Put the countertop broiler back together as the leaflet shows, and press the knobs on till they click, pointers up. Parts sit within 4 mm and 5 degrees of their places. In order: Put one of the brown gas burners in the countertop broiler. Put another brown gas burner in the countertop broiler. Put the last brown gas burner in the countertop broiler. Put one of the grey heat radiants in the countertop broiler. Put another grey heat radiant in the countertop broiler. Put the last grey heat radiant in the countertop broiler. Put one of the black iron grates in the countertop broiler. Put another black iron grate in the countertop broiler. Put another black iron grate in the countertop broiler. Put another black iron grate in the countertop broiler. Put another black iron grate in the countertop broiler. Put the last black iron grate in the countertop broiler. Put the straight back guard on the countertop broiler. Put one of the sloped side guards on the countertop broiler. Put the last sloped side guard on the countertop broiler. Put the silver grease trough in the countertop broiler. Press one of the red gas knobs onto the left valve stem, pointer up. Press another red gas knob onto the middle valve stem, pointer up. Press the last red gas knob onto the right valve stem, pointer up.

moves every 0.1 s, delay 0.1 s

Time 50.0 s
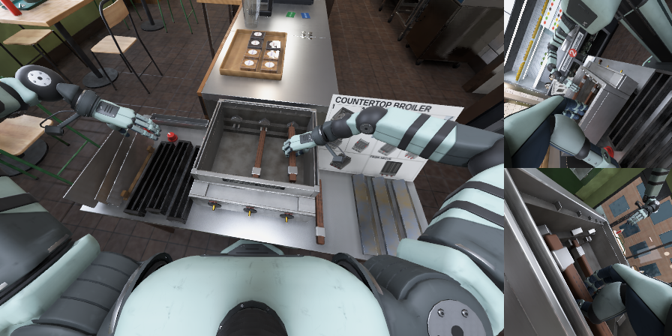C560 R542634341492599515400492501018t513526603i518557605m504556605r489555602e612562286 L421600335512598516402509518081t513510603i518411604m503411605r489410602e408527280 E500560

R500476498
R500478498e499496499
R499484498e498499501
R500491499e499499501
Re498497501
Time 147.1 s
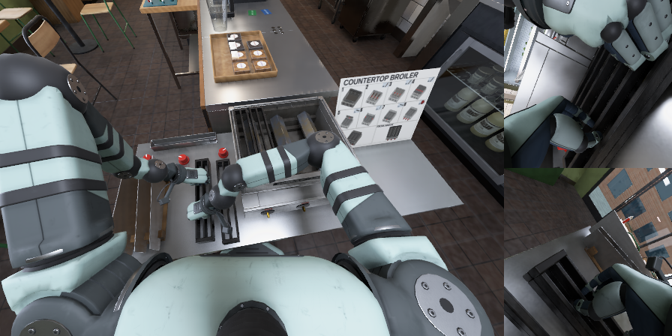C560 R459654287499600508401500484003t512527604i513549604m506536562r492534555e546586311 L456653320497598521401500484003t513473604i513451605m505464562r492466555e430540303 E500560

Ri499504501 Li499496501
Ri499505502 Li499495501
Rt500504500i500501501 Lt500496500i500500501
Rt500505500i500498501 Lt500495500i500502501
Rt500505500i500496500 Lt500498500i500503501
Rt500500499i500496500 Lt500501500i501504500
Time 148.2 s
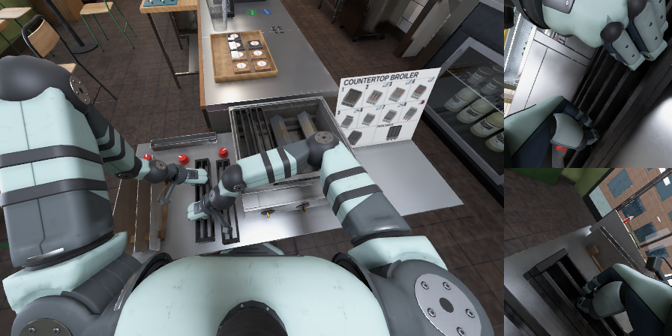C560 R459655287499600508401500484000t512531604i514544605m506536560r492534553e546586311 L456654320497598520401500484000t513470604i514457605m506464559r492466553e430541303 E500560

Ri508467476m500500497r500500498 Lr500500498
Rr500500498 Lm500500497r500500498
R500499498m500500497r500500498 Lr500500498
hold
Ri508468476m500500497r500500498 Li508532476m500500498r500500498
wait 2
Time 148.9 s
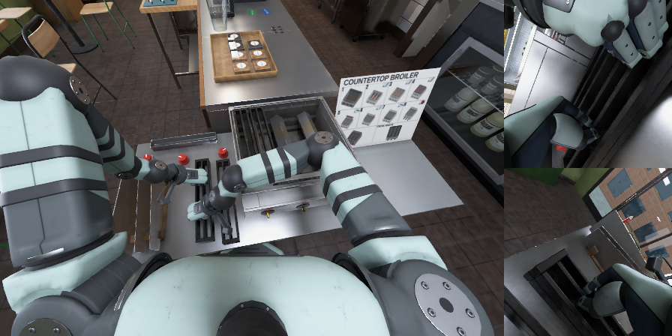C560 R459655287499600508401500484000t512531604i514544605m506536555r492534549e546586311 L456654319497598520401500484000t513470604i514457605m506464555r492466549e430541303 E500560

R500489498m500501499r499501498 L502489499m500499499r500499499
R501478499 L502478500
R502466504500500499500 L503465504501500499500
R505459507e502472502 L504457507
R505451510501500499500e505469503 L505449511501500498500m500499499r499499499
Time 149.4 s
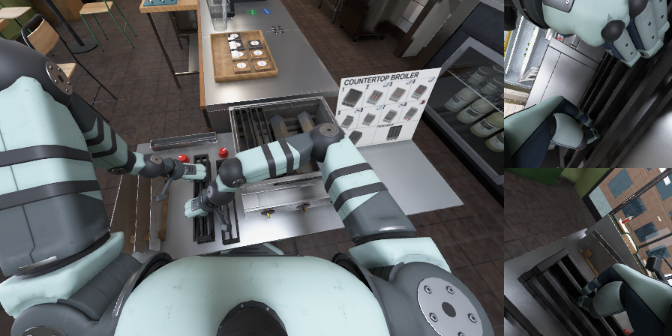C560 R460645288500600508401501484000t512532604i514544605m506537553r491535547e547580311 L457644321498598521401501484000t513470604i514457605m506463554r492465548e432534299 E500560

R506449513501500499500 L505446513
R508450514501500498500 L508448514500500498500
R513453516500500498500 L512452516500500498500
R521459518500500498500e522476498 L521458518500500498500
R530465522500500498500 L530464522501500498500
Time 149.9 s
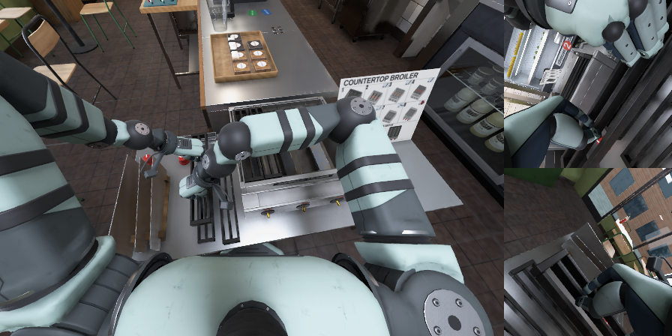C560 R465621297503600509401504484000t512532604i514544605m506537553r491535547e551563312 L461620329501598521401504484000t513470604i514457605m506462553r491464547e437517285 E500560

R538476523501500498500 L538474523501501498500
R543485524501500498500 L542483524501501498500
R545494523e542502495 L544492523501500498500
R545497522500499498500 L545495523501500498500
R546499522 L546497522501500498500
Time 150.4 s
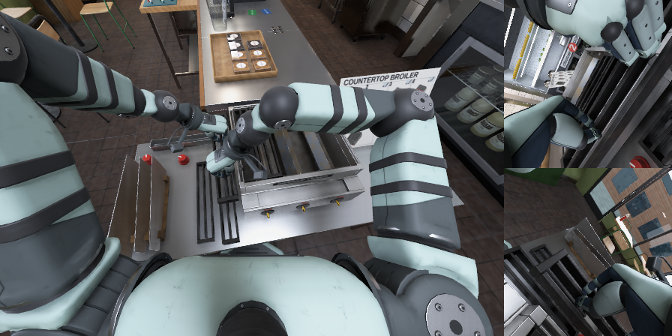C560 R485612309505599509401507484000t512532604i514544605m506537553r491535547e570557309 L481612341504598521401508485000t513470604i514457605m506462553r491464547e446515285 E500560

R546498522500500498500 L546497521501500498500
R545498521 L545497521501500498500
R545498522501500498500e531504487 L545496522501500498500
R546499522 L545497522501500498500
R545499522500500498500 L544497522501500498500
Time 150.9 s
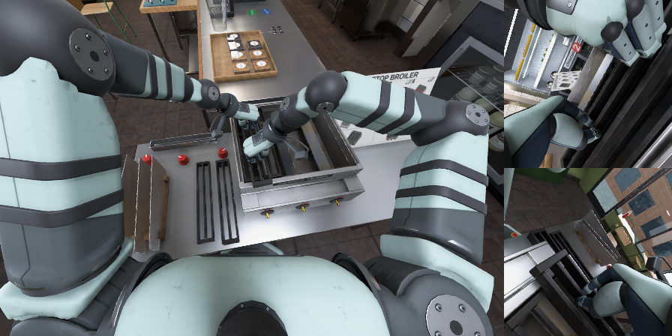C560 R509613322508599510402510484000t512532604i514544605m506537553r491535547e589558303 L505612353507597522402511485000t513470605i514457605m506462553r491464547e457522292 E500560

R543498521500500498500 L542497521501500498500
R539499519 L538497518501500498500
R531502514501500498500 L530501513
R521505509 L521504508501500499500
R511504504 L511503503
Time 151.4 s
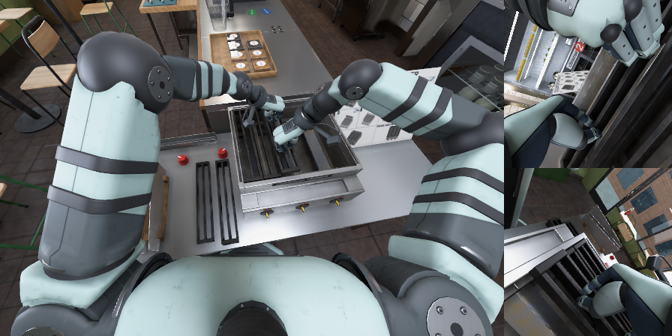C561 R529614332511599510402512484000t512532604i514544605m506537553r491535547e600558295 L525613363509597522402513485000t513470605i514457605m506462553r491464547e466533298 E500560

L502499500500500499500
R499498499
L498496498
R499498498
hold
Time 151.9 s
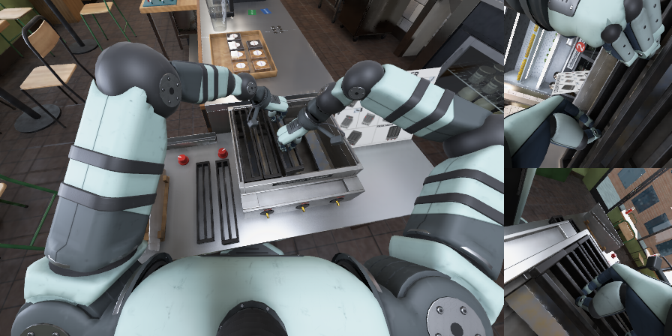C560 R532615333511599510402513484000t512532604i514544605m506537553r491535547e601559294 L527614364510597522402514485000t513470605i514457605m506462553r491464547e468536300 E500560

hold
Lt505462476i507532477
R498498498 L497496497
R497498498 L496496497
R497498498
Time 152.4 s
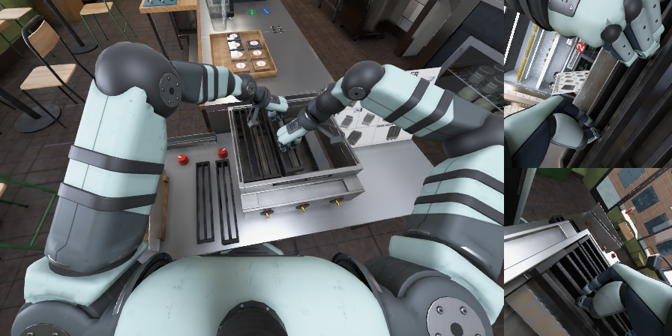C560 R532616333511599510402513484000t512532604i514544605m506537553r491535547e601559294 L527615364510597522402514485000t513469604i514457605m506462553r491464547e467536300 E500560

Rt507537478i508467476m500500499r500501500
hold
hold
R499500498499501500500 L500501497499501500500
R498503498498502501500 L500505498498502501500
R499506499 L500507498
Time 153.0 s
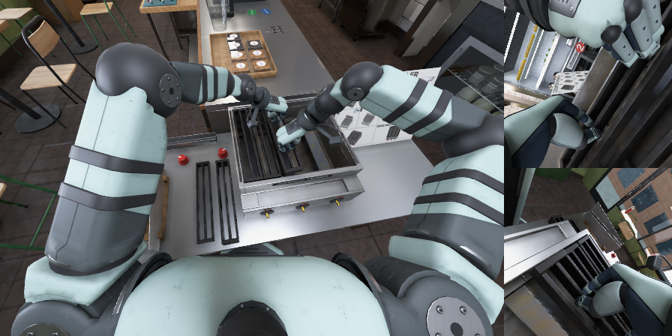C560 R531616333511599509402512485000t513532604i514544605m506537552r491536547e601559295 L527616364510597521402513486000t513469604i514457605m506462553r491464547e467536300 E500560

R500507499499500500500e499509503 L500506499
R499506498e499507503 L499505498
R498505498 L498504497
R497502498 L497500497
R496500498 L496499497
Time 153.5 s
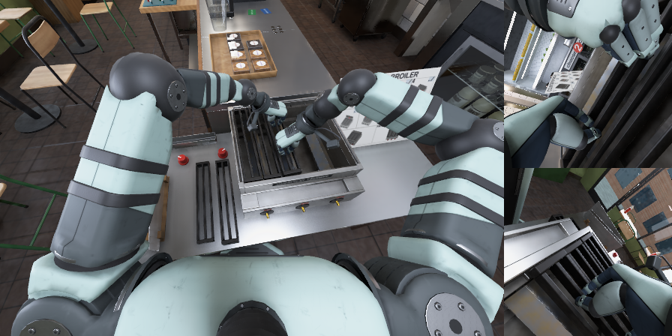C561 R531621333510599507402511485000t513532604i514544605m506537552r491536547e601562295 L527620364510598520402513486000t513469604i514457605m506462553r491464547e468540302 E500560

R497500498500500504500 L498500498499500504500
R500503499499500507500 L500502498499500507500
R502503499499500509500 L502502498499500509500e508506502
R502502499499500509500 L502500498498500509500
R501500498499500506500 L500498498499500506500
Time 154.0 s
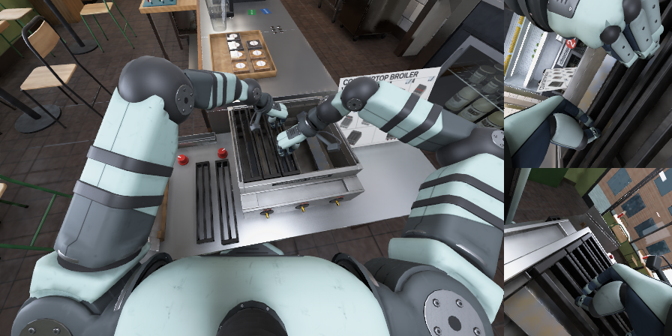C560 R531623333499600506401500485000t513532604i514544605m506537552r491536547e605566293 L527622364499598518401501486000t513469604i514456605m506462553r491464547e471541302 E500560

R500499498
L499498498
hold
R499500499t505529485i506473484 L499500498t503470485i505527484
R499501499t502511497i502490496 Lt501489496i502510496
Rt500499500i500501500 L499499498t500501500i500499500e496504503
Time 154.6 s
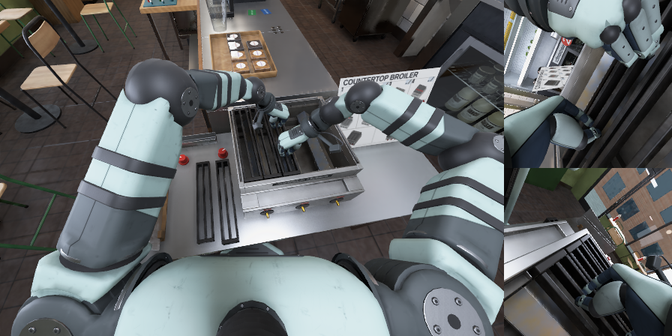C560 R531623333497600505401498485000t513531604i514544605m506537552r491536547e605567293 L528623364497598518401499486000t513469604i514456605m506462553r491464547e472541302 E500560

hold
Li499500500
Rt500500499i500500499 Lt500500499i499500500
Rt500498500i499502500 Lt500502499i499498499
Rt500496500i499504500 Lt500503500i499495499m500501502r500501502
Rt500496500i499504500 Li499494499m500501503r500501504
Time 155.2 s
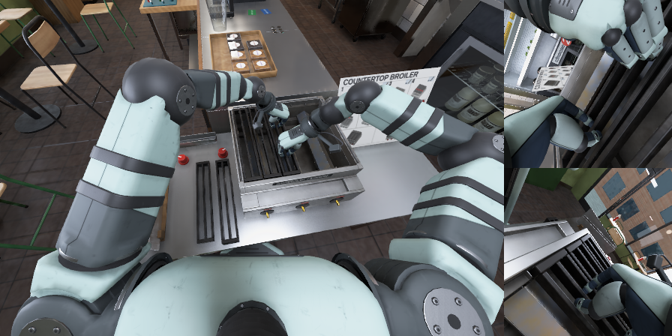C560 R531623333497600505401498485001t513529604i514547605m506537552r491536547e605567293 L528622364497598518401499486002t513472604i514453605m506462553r491464547e471541302 E500560

Ri499505500 Lt500501500i499493500m500501506r500501504
Rt500495500 Li499492501m500500503r500501505
Ri499507501 Lt500499500i499494501m500500506r501501505
Lt501491498i501504499m500500503r501500502
Rt500496501m499499509r501498508 Lt502480493i503514494m500501500r500499499
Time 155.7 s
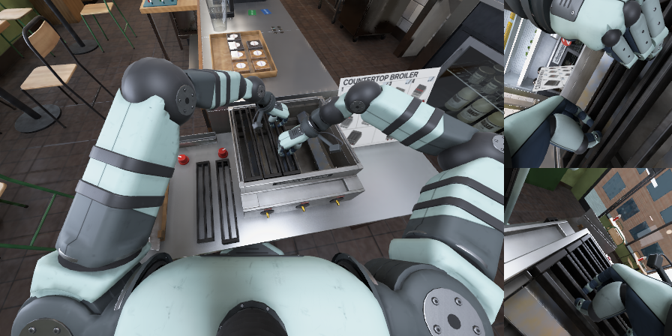C560 R532623333497600505401498485000t513529603i514546603m506537552r491536547e606567293 L527622364497598518401499486002t513472604i514452603m506463560r492466554e471541302 E500560

Rt500505499i500498499r501498507 L500500499t503474487i504522488m500500497r500500498
R499500499t501512496i502490496m500500504r500499503 Lt503478490i503518492r500500498
Rt502518493i503484493m500500498r500500498 Lt502481492i501515494m500500497r500500498
R499494499t502515494i503486494 L500493498t501486494i501511496r500500498
R499483499t502514495i502488495m500500497r500500498 L500483499t501490496i501506497m500500497r500500498
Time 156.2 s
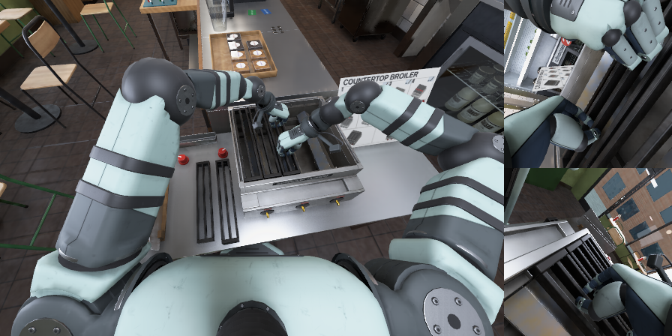C560 R532623333497600505401498485000t513531603i514545603m505536559r492534552e606567293 L527622364497598518401499486000t513469603i514455603m506463557r492466552e471541302 E500560

R492474494t501510497i499491496r500500498 L493475495t501494498i500503498r500500498
R479472485t500506498i495495498m500500497r500500498 L480472487t500497499i500501499m500500498r500500498
R466482476t500492502i498510503m500500506r500500505e489496509 L466481479t499508503i498492503m499500508r500500506
R457492472501500499500t500493502i498509503m500500503r500499505e485501513 L457492476t499507502i499493503r500501505
R453499470m500500503r500500505e480503516 L452499474m500500506r500500505
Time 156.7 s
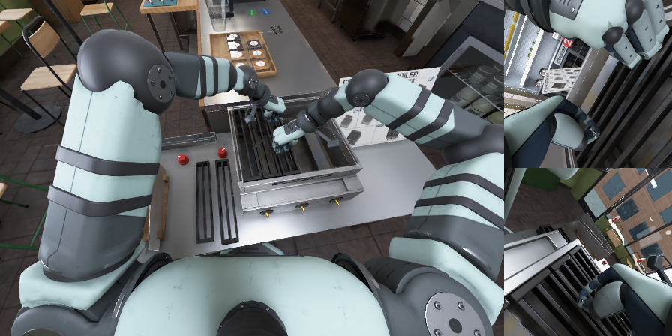C560 R524614329497600505401498485000t512533602i514544603m505536557r492534551e603563294 L520613360496598518401499486000t513467603i514453604m505464556r492466550e466531298 E500560

R453500469m500500502 L451501473500500500500
R453499469m500500502 L451500472t500501500
R452499468500499500500m500500502 L451500471
R452499468501499500500e461497519 L452500472500500500500
R452500468e457498518 L451500472
